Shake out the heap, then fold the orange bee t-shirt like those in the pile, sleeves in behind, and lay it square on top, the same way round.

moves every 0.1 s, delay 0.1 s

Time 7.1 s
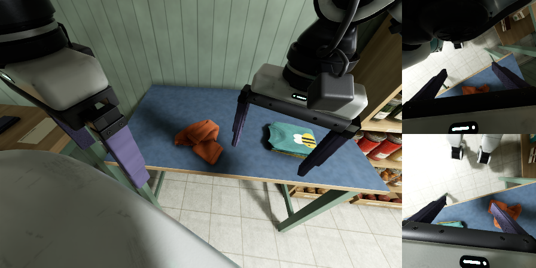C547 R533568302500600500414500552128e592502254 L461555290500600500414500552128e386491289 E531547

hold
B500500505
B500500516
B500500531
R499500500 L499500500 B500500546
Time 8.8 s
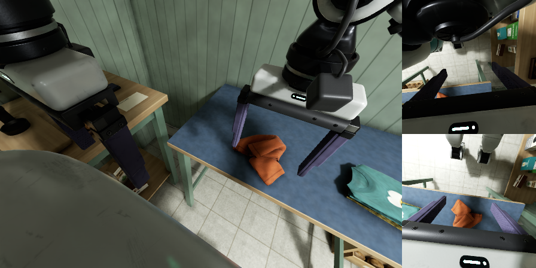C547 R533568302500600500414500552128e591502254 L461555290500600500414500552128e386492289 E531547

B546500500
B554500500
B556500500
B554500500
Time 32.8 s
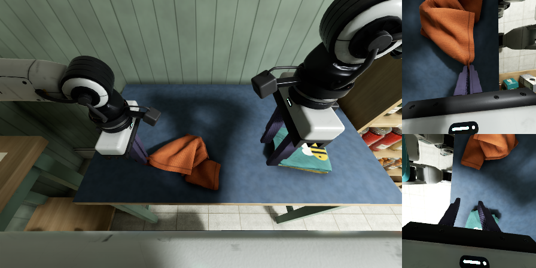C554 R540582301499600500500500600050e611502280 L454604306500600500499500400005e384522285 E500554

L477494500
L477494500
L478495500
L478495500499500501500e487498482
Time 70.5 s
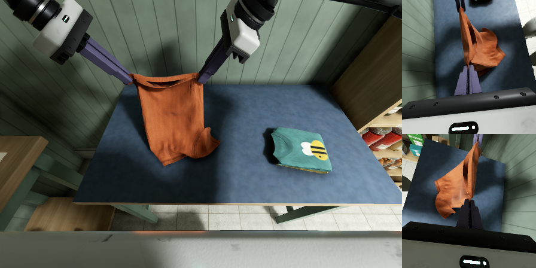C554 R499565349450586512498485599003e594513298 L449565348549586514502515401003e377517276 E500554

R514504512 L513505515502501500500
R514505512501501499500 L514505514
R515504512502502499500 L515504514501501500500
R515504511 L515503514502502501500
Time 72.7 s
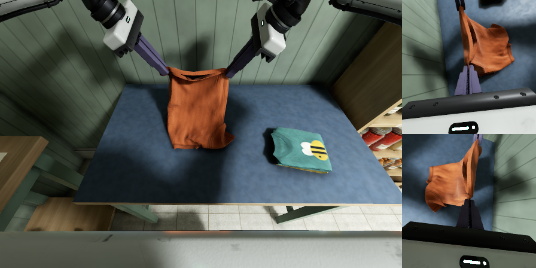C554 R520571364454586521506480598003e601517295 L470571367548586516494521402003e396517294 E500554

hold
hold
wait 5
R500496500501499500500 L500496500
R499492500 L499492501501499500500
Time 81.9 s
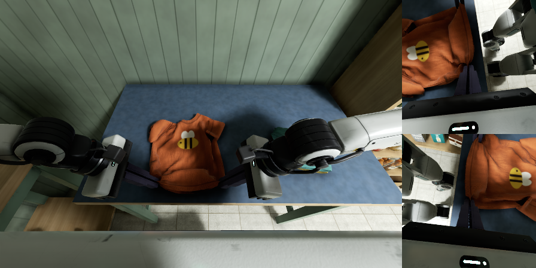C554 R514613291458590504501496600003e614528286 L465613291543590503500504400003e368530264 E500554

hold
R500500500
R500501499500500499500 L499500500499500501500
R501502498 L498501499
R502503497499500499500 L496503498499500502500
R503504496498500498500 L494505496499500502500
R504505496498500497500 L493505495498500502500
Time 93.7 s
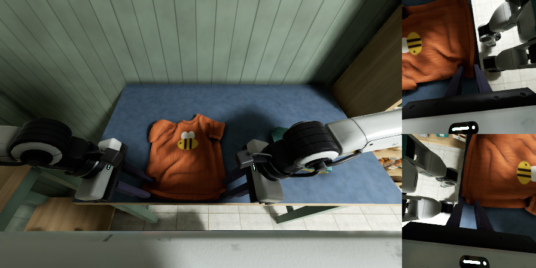C554 R517614288463593500501500600030e613528287 L460614288537593500500500400030e368529263 E500554

R507482499500499500503e507488490 L494481499500500500503
R508480499e509486488 L493480499
R508482499500500500505 L492482499500500500505
R508485499 L492486499
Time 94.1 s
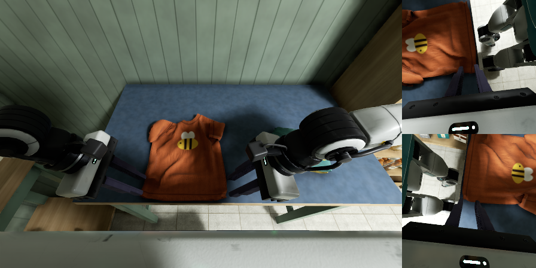C554 R520606287462593500500500600035e617523282 L457606287537593500500500400035e366528257 E500554

R507489502 L492489502
R505493505 L492492505
R504495511500500500504 L492495509500500500504
R505496516 L491496515
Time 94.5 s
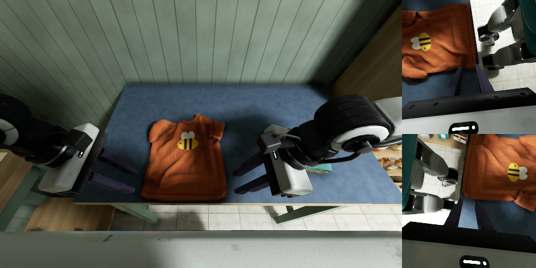C554 R523602289462593500500500600039e620521278 L453602289537593500500500400039e364528252 E500554

R505496522500500500503 L490496521500500501503
R505496528 L490496526
R505496532500500499504 L490496530500500500504
R505496535e494496507 L490496532
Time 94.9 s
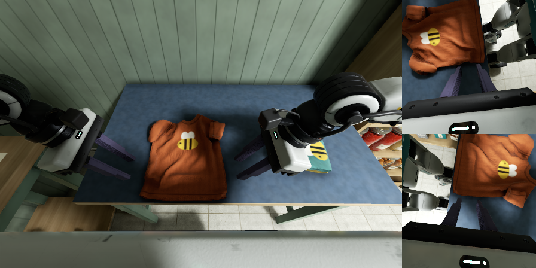C554 R525600299463593500500500600046e621521277 L449600299537593500500500400046e364527253 E500554

R504497537500500500503e493496508 L490497534500500500503
R504497539 L490497536e508491518
R505497540500500500503 L490497537500500500503e509491519
R505497541 L491497538
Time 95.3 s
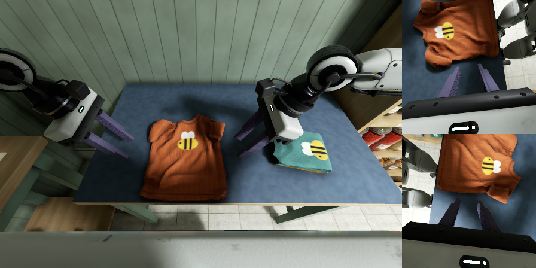C554 R527598316463593500500500600052e618520281 L444598314537593499499499400052e367524260 E500554

R503497540501500500503 L491498537501500500503
R503498539 L491498536
R503498536 L492498533
R503499533 L493498530
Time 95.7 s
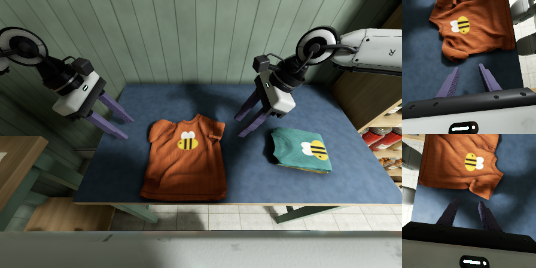C554 R529597334463593500500500600055e612521287 L440597330538593499499500400055e372523269 E500554

R503499529500501500504 L494499526500500501504
R502498525 L495499522
R501499518 L496499517
R501500512 L497499511
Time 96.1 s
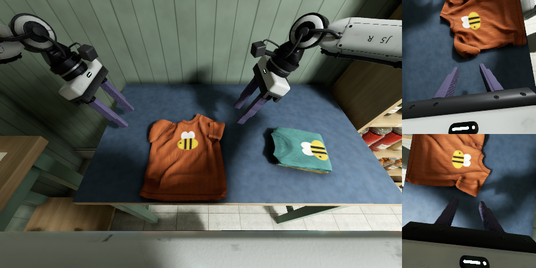C554 R530596345463593499500501600059e607523292 L438596341537593499499499400059e376523276 E500554

R501500507 L499500506
L500500503
hold
hold
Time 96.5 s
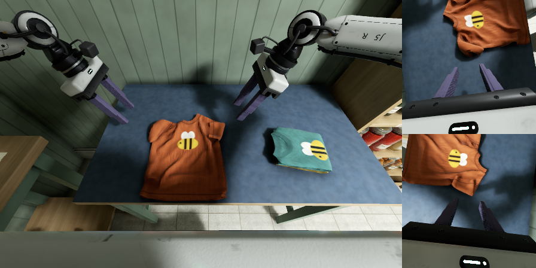C554 R530596348463593500500500600059e605523293 L437596344537593499499499400059e378523278 E500554

hold
R499500500 L501501500
R498500500 L504501500500500501500
R497501500500501500500 L508502501500500503500
R496502500500502500497 L511502502500500504497
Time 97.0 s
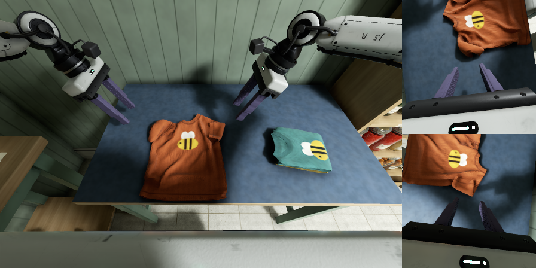C554 R529596348463593500501500600059e605523293 L438596344536593499499500400059e378523279 E500554

R494502500499502500500e496497502 L513502502500500505500e510492510
R492502499499502500500e495497503 L515503503501500506500e513490512
R492502500499503501500e496500503 L517504503501500507500
R492503499499503501500e496500503 L518504503500500507497
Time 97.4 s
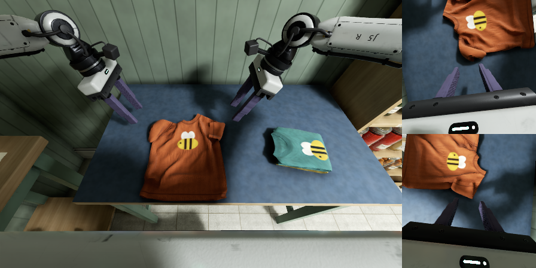C554 R526597348463593500504501600056e604522294 L445598345528596500499500400056e383520283 E500554

R490503499499503501494 L518504503500499507500
R489503500499504500490 L518505503500499507500
R489504499498504500500 L518505503500500507500
R489504499498504501497 L516505503501500507497
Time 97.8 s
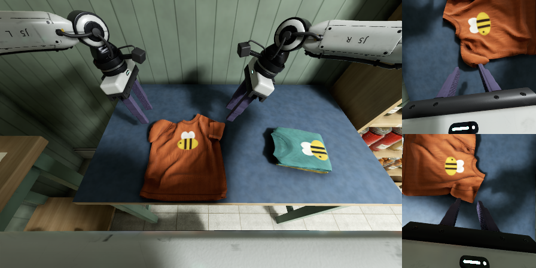C554 R522599348462593500509503599046e601523296 L453600346517599500500500400053e391517291 E500554

R489504500498504501500 L514505502501500506500
R488503500499504501497 L512505502500500505500
R488504499499504500500 L509506501500500504500
R489504499498504500496 L506507501500500504500
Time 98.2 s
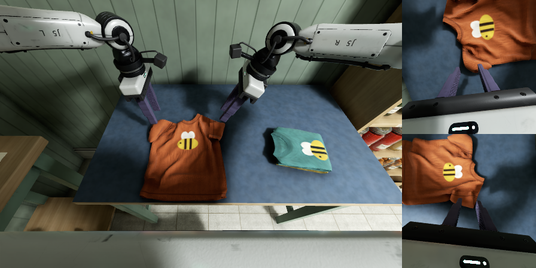C554 R517600347461592500516506599040e599523298 L459602347508600500500500400050e400515296 E500554

R489503499498504501500 L503508500
R490503500499504501500 L502509500500500502500
R490504499499503500500 L501511500500500502500
R491503499499503500496 L501514500500500502500
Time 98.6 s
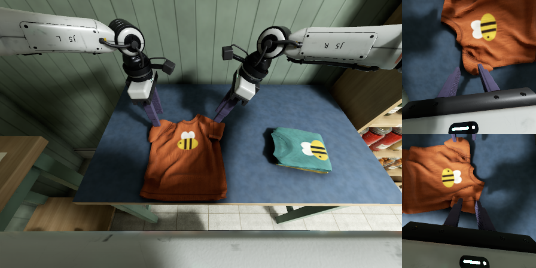C554 R512602347460592501521509597036e596524299 L460606347504600500500500400050e404516299 E500554

R492503500499503501500 L501516500
R492502500499502501500 L501515500500500501500
R493502500499502500500 L500513500501500501500
R495501499499502500500 L500512500501500501500
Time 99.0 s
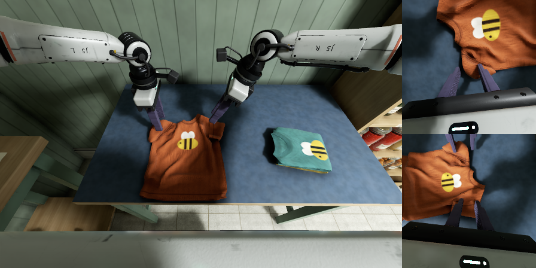C554 R509603347460592500525511596032e593524301 L460612347501600500500500400050e406519300 E500554

R497501499 L501509500500500501500
R498501500 L501506501
R499501500500501500500 L500503500
R500500500
